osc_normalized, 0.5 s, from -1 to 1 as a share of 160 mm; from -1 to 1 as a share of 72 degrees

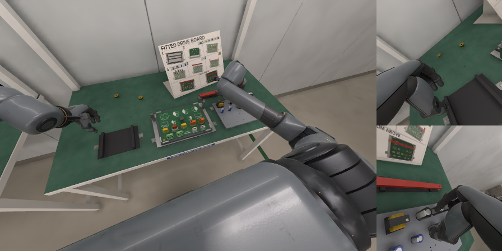R 516 -453 95, -12 -14 -98, 60 -80 4, 20, tips 17 22 123, 26 72 125, 6 44 75, -13 40 67. L 527 229 149, 1 0 -100, -100 6 -1, 35, tips 17 -21 124, 26 -72 125, 6 -72 125, -13 -40 66. Base. Head -21 56. Camera 116 -26 579, 52 -20 -83, -36 -93 0

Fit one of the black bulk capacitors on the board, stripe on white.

[0.073, -0.736, -0.003, 0.007, -0.014, -0.566, 0.59, 0.000, 0.000, 0.000, 0.000, 0.000, 0.000, 0.000, 0.000, 0.000, 0.000, 0.000, 0.000, 0.000, 0.000, 0.000, 0.000, 0.000, 0.000, 0.28, 0.000, 0.000, 0.000, 0.000, 0.000, 0.000, 0.000, 0.000, 0.000, 0.000, 0.000, 0.000, 0.000, 0.000, 0.000, 0.000, 0.000]
